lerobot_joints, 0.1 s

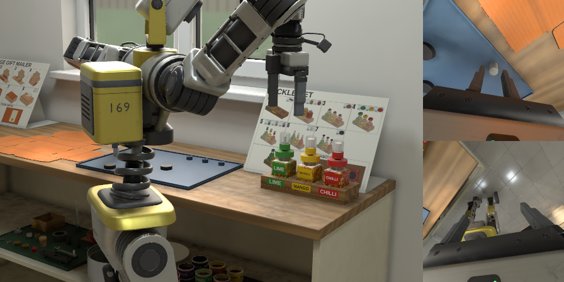R joints -18 130 47 131 -47 81 -119, 279 -197 1179, 0 0 -100, 0 -100 0, 110. L joints 79 110 -112 65 -71 63 -72, 113 720 904, 0 0 -100, 36 93 0, 35. Torso joints 476. Base. Camera -405 -1454 1427, 37 90 -23, 93 -37 1
{"right_j1.pos": -17.8, "right_j2.pos": 130.4, "right_j3.pos": 47.4, "right_j4.pos": 131.0, "right_j5.pos": -46.5, "right_j6.pos": 80.8, "right_j7.pos": -119.4, "right_grip.pos": 100, "left_j1.pos": 78.8, "left_j2.pos": 110.4, "left_j3.pos": -112.1, "left_j4.pos": 65.0, "left_j5.pos": -71.0, "left_j6.pos": 62.7, "left_j7.pos": -71.8, "left_grip.pos": 32, "t1.pos": 476.3, "forward.pos": 0.0, "left.pos": 0.0, "turn_left.pos": 0.0}

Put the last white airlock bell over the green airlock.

{"right_j1.pos": -17.8, "right_j2.pos": 130.3, "right_j3.pos": 47.4, "right_j4.pos": 131.0, "right_j5.pos": -46.5, "right_j6.pos": 80.8, "right_j7.pos": -119.4, "right_grip.pos": 100, "left_j1.pos": 79.1, "left_j2.pos": 109.9, "left_j3.pos": -113.5, "left_j4.pos": 64.7, "left_j5.pos": -70.3, "left_j6.pos": 61.7, "left_j7.pos": -72.0, "left_grip.pos": 32, "t1.pos": 476.3, "forward.pos": -0.1, "left.pos": 0.0, "turn_left.pos": 0.0}
